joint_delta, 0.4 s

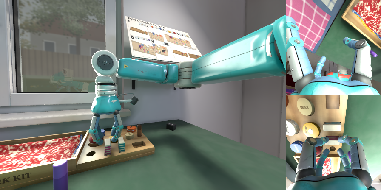R joints 82 45 -66 104 -92 94 135, 449 -134 851, 0 -1 -100, -50 87 -1, 36, tips 0 -25 123, 25 0 123, 0 25 123, -25 0 123. L joints 88 67 -58 108 -77 102 35, 441 251 968, 0 1 -100, 88 -47 0, 67, tips 0 40 124, 96 0 109, 0 -40 123, -96 0 109. Torso joints 329. Base. Head -36 2. Camera 152 -53 988, 81 -59 -4, -59 -81 0

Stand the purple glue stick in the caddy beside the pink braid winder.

R523480508504517516529499t500500500i500500501m500500500r500500500 L500500500500500500500499t500500500i500500500m500500500r500500500
